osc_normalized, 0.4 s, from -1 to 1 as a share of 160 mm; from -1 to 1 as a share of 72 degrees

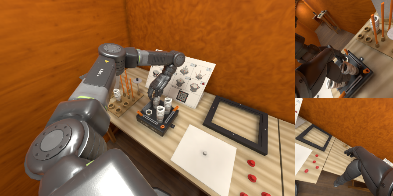R 393 -257 1212, 0 0 -100, 100 0 0, 96, tips 15 -12 123, 21 106 124, 4 106 125, -13 107 122, -28 104 102. L 432 387 947, 0 0 -100, 99 -11 0, 50, tips 15 -14 125, 24 -79 125, 6 -79 125, -10 -40 66, -22 -39 60. Base. Head 46 42. Camera 67 61 1395, 48 53 -69, 72 -69 -3

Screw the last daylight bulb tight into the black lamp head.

[0.000, 0.001, 0.000, 0.000, 0.000, 0.000, -1.00, 0.000, 0.000, 0.000, 0.000, 0.000, 0.000, 0.000, 0.000, 0.000, 0.000, 0.000, 0.000, 0.000, 0.000, 0.000, -0.006, 0.004, 0.173, 0.000, 0.002, 0.035, -0.13, -0.004, 0.014, 0.000, 0.000, -0.014, 0.000, 0.007, -0.018, 0.000, 0.000, 0.000, 0.000, 0.000, 0.000, 0.000, 0.000, 0.000, 0.000, 0.000, 0.000]
